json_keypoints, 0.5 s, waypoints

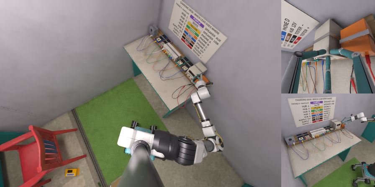R 710 -400 156, 86 2 -52, -52 0 -86, 14, tips 0 -13 200, 12 7 199, -12 7 200. Base. Camera 29 -7 1142, 35 10 -93, 24 -97 -1
{"arm": {"points": [607.5, -402.5, 217.8, 719.0, -400.1, 170.3, 701.5, -400.2, 141.3], "thumb": [0.0, -13.3, 199.8], "index": [11.5, 6.6, 199.5], "middle": [-11.8, 6.7, 199.5]}, "base": [0.0, 0.0, 0.000]}

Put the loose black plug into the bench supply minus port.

{"arm": {"points": [582.2, -364.7, 214.5, 680.9, -385.0, 148.7, 669.1, -381.5, 132.9], "thumb": [0.0, -5.5, 198.2], "index": [5.3, 3.2, 197.5], "middle": [-5.5, 3.3, 197.5]}, "base": [0.1, 0.6, 0.000]}
